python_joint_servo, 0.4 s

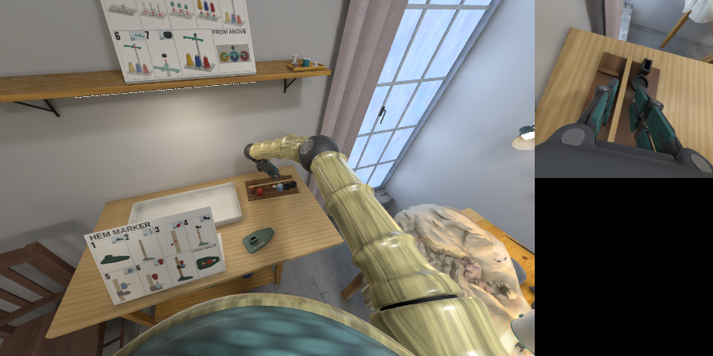R joints 94 -11 39 46 -80 -77 -53, 954 30 99, 19 -56 -81, -95 -31 -1, 29. Torso joints 764. Camera 133 7 819, 73 7 -67, 9 -100 0
arm.servo_j([1.634, -0.184, 0.677, 0.801, -1.391, -1.344, -0.924])
arm.gripper.move(0.029)
torso.move(0.764)

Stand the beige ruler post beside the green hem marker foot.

arm.servo_j([1.625, -0.183, 0.668, 0.799, -1.395, -1.330, -0.928])
